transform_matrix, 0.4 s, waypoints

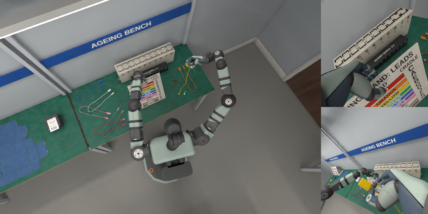R 516 -221 1425, -44 84 -31, 87 32 -37, 0, tips 14 29 91, 16 43 92, 5 38 53, -8 37 47. L 662 54 1050, -31 -33 -89, -90 -19 39, 33, tips 13 -17 104, 17 -63 105, 4 -64 105, -10 -63 102. Base. Camera -40 123 2523, 28 -9 -95, -24 -97 2
right matrix: 0.205 0.872 -0.444 0.516 0.435 0.325 0.840 -0.221 0.877 -0.366 -0.313 1.425; gripper: 0.000; thumb: 0.014 0.029 0.091; index: 0.016 0.043 0.092; middle: 0.005 0.038 0.053; ring: -0.008 0.037 0.047
left matrix: 0.296 -0.902 -0.313 0.662 -0.924 -0.187 -0.334 0.054 0.243 0.388 -0.889 1.050; gripper: 0.033; thumb: 0.013 -0.017 0.104; index: 0.017 -0.063 0.105; middle: 0.004 -0.064 0.105; ring: -0.010 -0.063 0.102
base: 0.000 0.000 0.000

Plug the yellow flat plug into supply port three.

right matrix: 0.205 0.872 -0.444 0.516 0.436 0.325 0.839 -0.221 0.876 -0.366 -0.313 1.425; thumb: 0.015 0.035 0.088; index: 0.017 0.037 0.089
left matrix: 0.297 -0.902 -0.313 0.655 -0.924 -0.188 -0.334 0.053 0.243 0.388 -0.889 1.035; gripper: 0.027; thumb: 0.012 -0.018 0.105; index: 0.017 -0.061 0.106; middle: 0.004 -0.061 0.105; ring: -0.010 -0.061 0.102
